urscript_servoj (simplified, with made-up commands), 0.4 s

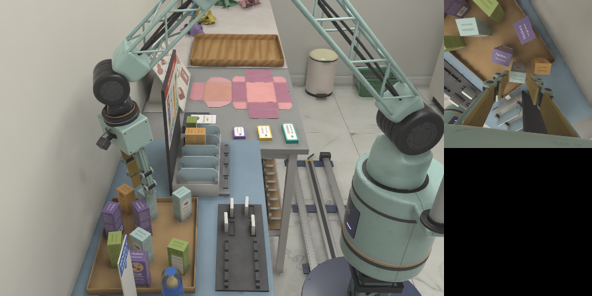R joints -10 38 95 -6 53 150, 792 107 131, -10 -10 -99, 69 -72 0, 51. Torso joints 63. Camera 556 1067 914, 1 -83 -56, -100 -1 0
servoj([-0.1740, 0.6676, 1.6658, -0.0991, 0.9311, 2.6175])
rq_move(181)
set_torso([0.063])

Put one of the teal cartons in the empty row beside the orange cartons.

servoj([-0.1742, 0.6913, 1.6803, -0.1028, 0.8942, 2.6227])
rq_move(195)
